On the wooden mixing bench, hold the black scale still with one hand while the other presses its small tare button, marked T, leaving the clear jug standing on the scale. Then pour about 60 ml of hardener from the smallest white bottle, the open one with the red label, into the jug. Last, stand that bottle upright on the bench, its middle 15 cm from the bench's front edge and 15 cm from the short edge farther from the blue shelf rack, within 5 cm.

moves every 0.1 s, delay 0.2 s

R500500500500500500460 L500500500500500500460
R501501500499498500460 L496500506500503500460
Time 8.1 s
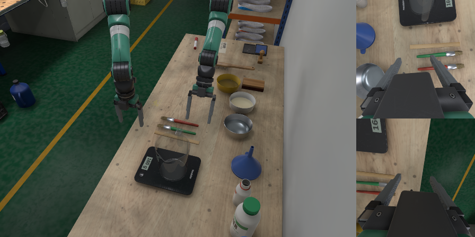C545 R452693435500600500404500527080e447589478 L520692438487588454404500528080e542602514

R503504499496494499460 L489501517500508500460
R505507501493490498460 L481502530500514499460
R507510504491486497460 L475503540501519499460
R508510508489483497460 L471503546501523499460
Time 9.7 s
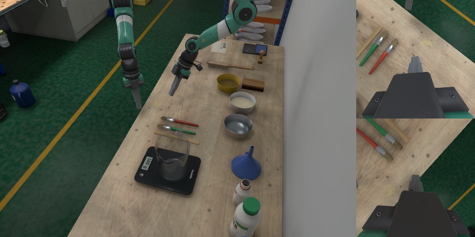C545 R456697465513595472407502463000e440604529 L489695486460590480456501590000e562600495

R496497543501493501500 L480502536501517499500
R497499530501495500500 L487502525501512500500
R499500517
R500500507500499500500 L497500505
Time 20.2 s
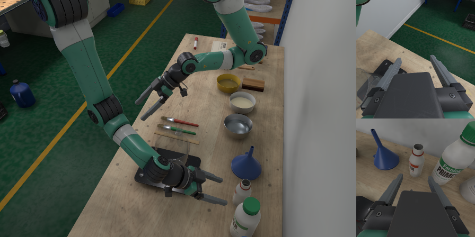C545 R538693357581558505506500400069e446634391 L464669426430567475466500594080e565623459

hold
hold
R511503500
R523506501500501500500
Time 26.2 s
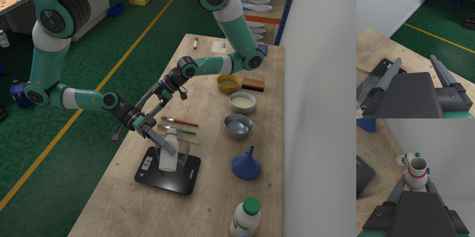C545 R498654364576529441502409458049e392630411 L464672426430567475466500594080e565627458

R500496499481500502500
R500496499484500501500
R500497500487500501500
R500497501489500501500
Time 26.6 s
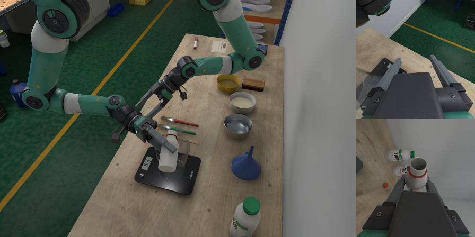C545 R499653364575516436504402480049e392631406 L464672426430567475466500594080e565627458

R500498501492500501500
R501498501493500501500
R500499500495500500500
R500499500496500500500
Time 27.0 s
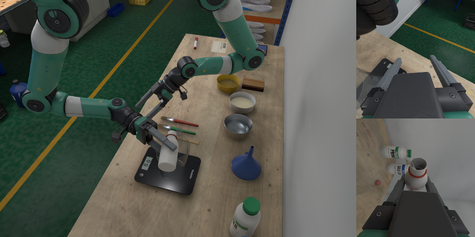C545 R499652364575508435505400493049e393631404 L464672426430567475466500594080e565627458

R500500500497500500500
hold
hold
R500500500499500500500
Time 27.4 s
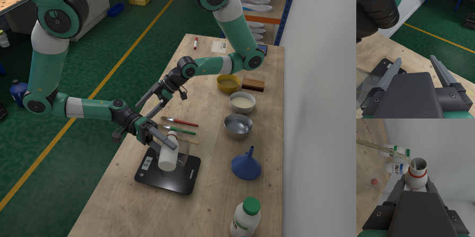C545 R499652364575505434505400498049e394632403 L464672426430567475466500594080e565627458

hold
hold
hold
R500499500498500501500
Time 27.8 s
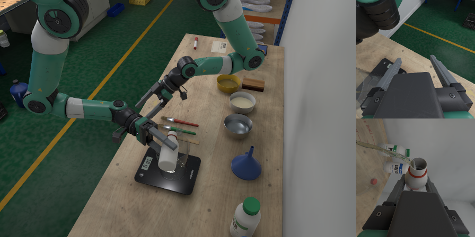C545 R499652364575504434505400500049e394632403 L464672426430567475466500594080e565627458

R500499500497499501500
R500499500495499501500
R500499500495499501500
R500499500495500500500
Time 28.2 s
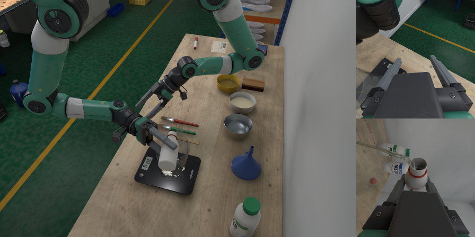C545 R499652364575504434506400501049e394632403 L464672426430567475466500594080e565627458

R500499501495500500500
R500499501495500500500
R500499501495500501500
R500499501496500501500
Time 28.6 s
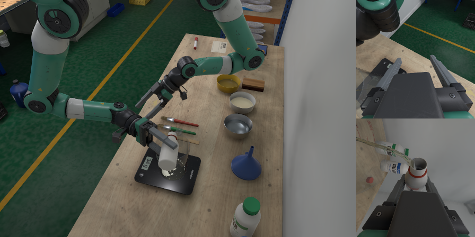C545 R499651364576500435506400507049e394632403 L464672426430567475466500594080e565627458

R501499500498500500504
R501499500499500500500
hold
R500500500
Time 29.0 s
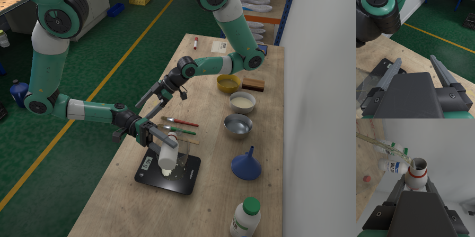C545 R499651364576498435507401511049e395632403 L464672426430567475466500594080e565627458

hold
hold
hold
hold
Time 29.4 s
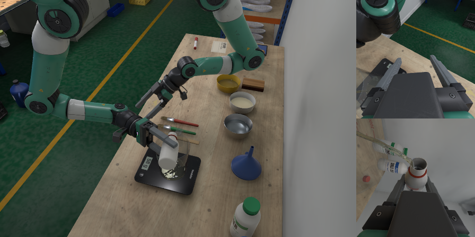C545 R499651364576498435507401512049e395632403 L464672426430567475466500594080e565627458

hold
hold
R500501500506500499500
R500502500512501498500
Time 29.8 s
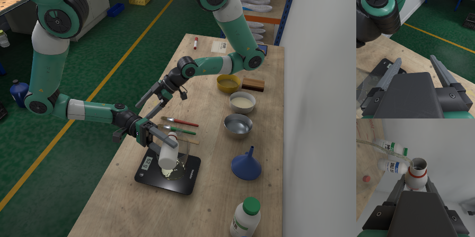C545 R499651364576498435507401512049e395632403 L464672426430567475466500594080e565627458

R500503500518501498500
R499504500522501498500
R499504500524500497500
R499503501525500497500
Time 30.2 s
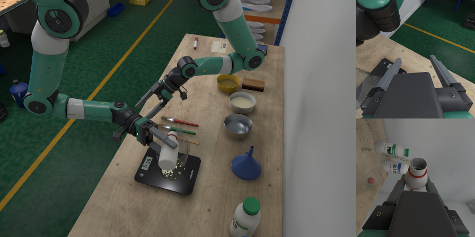C545 R499652364575503434505400501049e394632402 L464672426430567475466500594080e565627458

R500502502525500497500
R501502503525500497500
R501502504525499497500
R501501505526500497500
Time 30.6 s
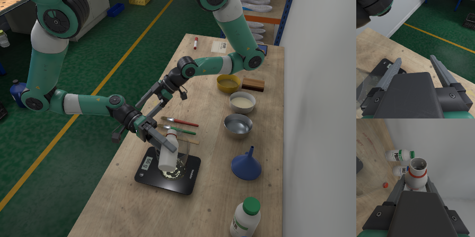C545 R498653364575519437503403474049e392631406 L464672426430567475466500594080e565627458

R500501506526500496500
R499502505525501495500
R495505502524504494500
R490509497523507493500
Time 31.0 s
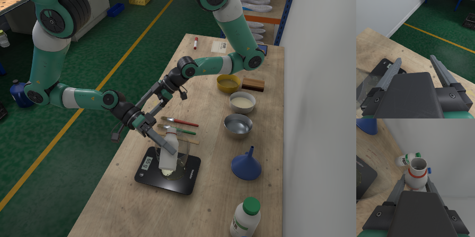C545 R498653365576534444500415448049e392630413 L464672426430567475466500594080e565627458

R485514491521511492500
R481517487519514491500
R479520483517516491500
R477521481516518491500
